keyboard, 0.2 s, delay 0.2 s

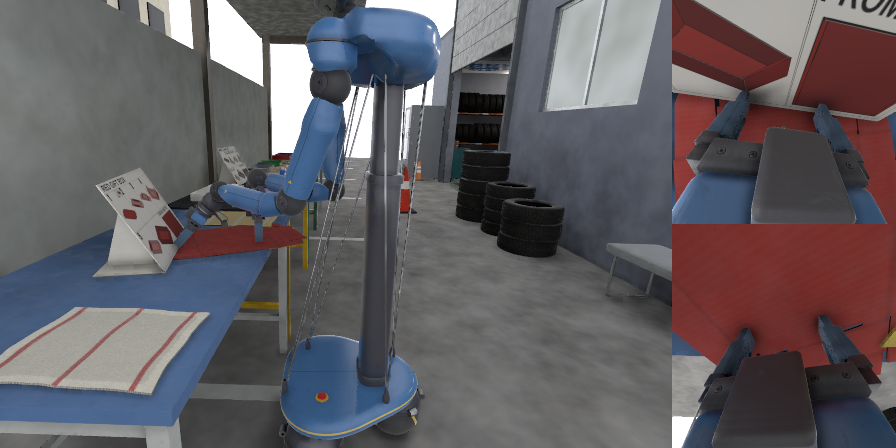R -295 417 1358, 0 100 0, -22 0 98, 94. L -548 402 1240, -63 76 -14, -22 0 98, 94. Base. Camera 1232, 1 26 97, 100 -3 0

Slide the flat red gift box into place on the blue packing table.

R> r4
